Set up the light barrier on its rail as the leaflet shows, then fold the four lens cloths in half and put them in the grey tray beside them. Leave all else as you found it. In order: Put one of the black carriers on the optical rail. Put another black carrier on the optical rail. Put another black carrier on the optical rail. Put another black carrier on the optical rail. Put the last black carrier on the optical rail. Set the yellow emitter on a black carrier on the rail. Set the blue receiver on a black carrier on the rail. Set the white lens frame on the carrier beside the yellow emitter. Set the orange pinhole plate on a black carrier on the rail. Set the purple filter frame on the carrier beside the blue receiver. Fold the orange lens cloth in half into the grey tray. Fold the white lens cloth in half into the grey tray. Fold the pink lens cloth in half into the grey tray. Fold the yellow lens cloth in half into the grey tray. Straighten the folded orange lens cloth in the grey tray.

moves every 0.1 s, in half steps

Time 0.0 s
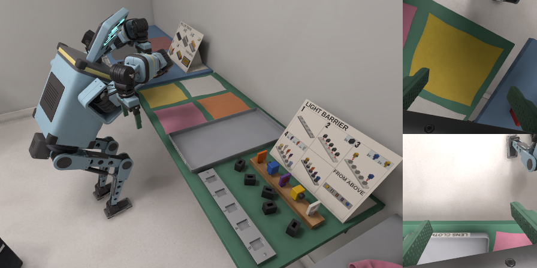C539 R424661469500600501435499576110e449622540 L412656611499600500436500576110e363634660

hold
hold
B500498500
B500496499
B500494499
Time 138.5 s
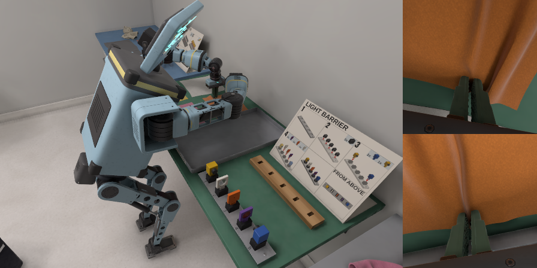C539 R541709560500600501589500545004e530648483 L518710605500600500411500455005e443643622

hold
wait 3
R502510498
hold
hold
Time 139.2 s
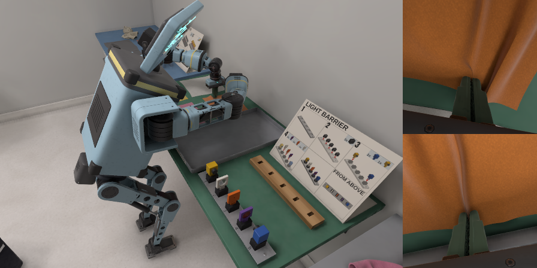C539 R541709560500600501589500545002e530648483 L518710605500600499411500455002e442643622

R502504500 L501502504
R502498500 L501496504
R502486500498500498500 L501484504
R502470498 L498470502
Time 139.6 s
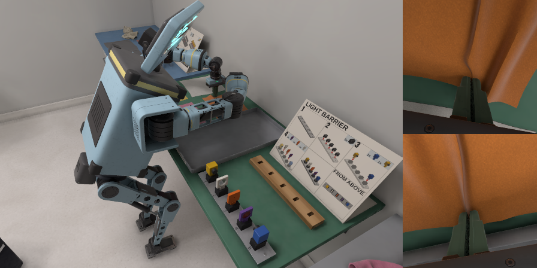C539 R541706560500600500589500545002e530647483 L518708606500600500411500455002e442642622

R500458498 L498458500
R500454500 L500452500
R500452500 L500452502
R502450500 L498452502
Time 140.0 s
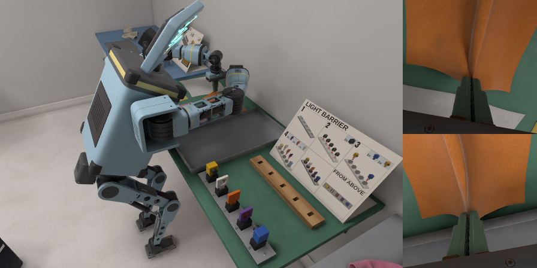C539 R541696560500600500589500545002e531642483 L518697606500600500411500455002e442638622

R500450500 L498450500
R500450500 L500450500
R500452500498500500500 L500450502
R500452500 L500452502
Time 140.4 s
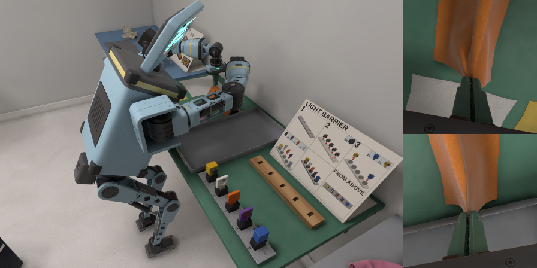C539 R541685560500600500589500545002e531636484 L518686606500600500411500455002e442634622

R500452500 L500452500
R502450500 L500452500e505470495
R502450500 L500450500
R500452500 L500452500
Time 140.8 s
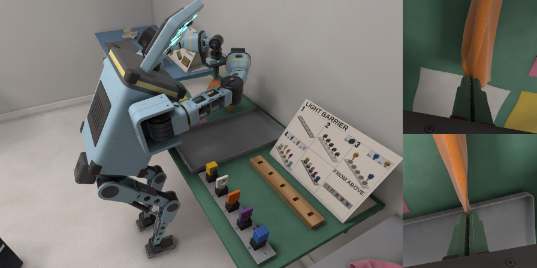C539 R541674560500600499589500545002e529630484 L518675606500600500411500455002e442628621

R500460500 L500460500
R500466500 L500464500
R500476500 L500476500
R500484500 L500486500
